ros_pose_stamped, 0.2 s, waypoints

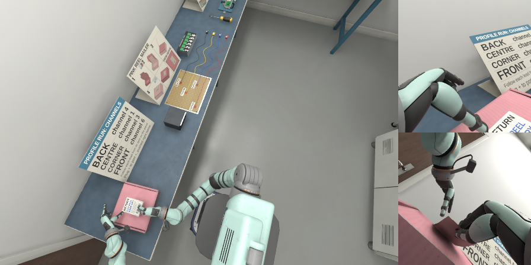R 498 64 100, 86 8 -50, 50 5 87, 0, tips 13 33 105, 18 41 105, 3 41 106. L 623 108 124, 24 -62 -75, -92 9 -37, 59, tips 13 11 103, 13 -85 105, 5 -37 63. Base. Camera 209 -79 1175, 12 -32 -94, -94 -33 0
right_pose: {position: {x: 0.4985, y: 0.0636, z: 0.1000}, orientation: {x: 0.584, y: 0.640, z: 0.368, w: 0.337}}
right_gripper: {position: 0.0000}
right_thumb: {thumb_x: 0.0127, thumb_y: 0.0329, thumb_z: 0.1046}
right_index: {index_x: 0.0181, index_y: 0.0407, index_z: 0.1050}
right_middle: {middle_x: 0.0031, middle_y: 0.0412, middle_z: 0.1056}
left_pose: {position: {x: 0.6234, y: 0.1076, z: 0.1242}, orientation: {x: 0.583, y: -0.732, z: 0.336, w: 0.106}}
left_gripper: {position: 0.0592}
left_thumb: {thumb_x: 0.0126, thumb_y: 0.0107, thumb_z: 0.1032}
left_index: {index_x: 0.0128, index_y: -0.0852, index_z: 0.1050}
left_middle: {middle_x: 0.0049, middle_y: -0.0369, middle_z: 0.0625}
base: {forward: 0.0000, left: 0.0000, turn_left: 0.000}

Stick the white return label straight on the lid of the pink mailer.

right_pose: {position: {x: 0.4930, y: 0.0626, z: 0.0847}, orientation: {x: 0.585, y: 0.640, z: 0.367, w: 0.337}}
right_gripper: {position: 0.0003}
right_thumb: {thumb_x: 0.0145, thumb_y: 0.0480, thumb_z: 0.0990}
right_index: {index_x: 0.0167, index_y: 0.0318, index_z: 0.1017}
right_middle: {middle_x: 0.0040, middle_y: 0.0343, middle_z: 0.1017}
left_pose: {position: {x: 0.6231, y: 0.0672, z: 0.1002}, orientation: {x: 0.582, y: -0.732, z: 0.336, w: 0.107}}
left_gripper: {position: 0.0600}
left_thumb: {thumb_x: 0.0126, thumb_y: 0.0097, thumb_z: 0.1032}
left_index: {index_x: 0.0129, index_y: -0.0886, index_z: 0.1038}
left_middle: {middle_x: 0.0049, middle_y: -0.0365, middle_z: 0.0631}
